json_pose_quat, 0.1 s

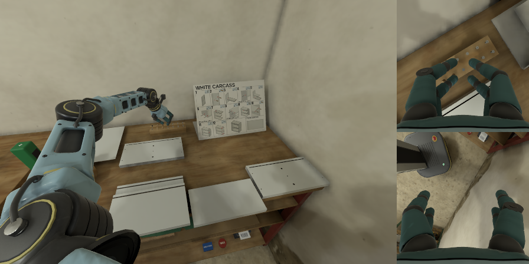R 346 -225 192, 0 0 -100, 97 -24 0, 112, tips 19 -66 131, 19 66 131, -19 66 131, -19 -66 131. L 581 620 93, 47 12 -87, 27 -96 1, 19, tips 19 18 131, 19 -17 131, -19 -17 131, -19 17 131. Base. Head 37 38. Camera 123 53 559, 63 47 -61, 60 -80 0
{"right": {"position": [0.346, -0.225, 0.192], "rotation": [0.000, 0.789, 0.615, 0.001], "gripper": 0.112, "thumb": [0.019, -0.066, 0.131], "index": [0.019, 0.066, 0.131], "middle": [-0.019, 0.066, 0.131], "ring": [-0.019, -0.066, 0.131]}, "left": {"position": [0.581, 0.620, 0.093], "rotation": [0.027, -0.959, -0.134, -0.249], "gripper": 0.019, "thumb": [0.019, 0.018, 0.131], "index": [0.019, -0.017, 0.131], "middle": [-0.019, -0.017, 0.131], "ring": [-0.019, 0.017, 0.131]}, "base": [0.000, 0.000, 0.000], "head": [0.638, 0.658]}

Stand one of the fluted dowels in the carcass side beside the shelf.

{"right": {"position": [0.346, -0.225, 0.191], "index": [0.019, 0.067, 0.131], "middle": [-0.019, 0.067, 0.131], "ring": [-0.019, -0.067, 0.131]}, "left": {"position": [0.576, 0.640, 0.090], "rotation": [0.033, -0.957, -0.135, -0.253], "thumb": [0.019, 0.017, 0.131], "index": [0.019, -0.018, 0.131], "middle": [-0.019, -0.018, 0.131]}}
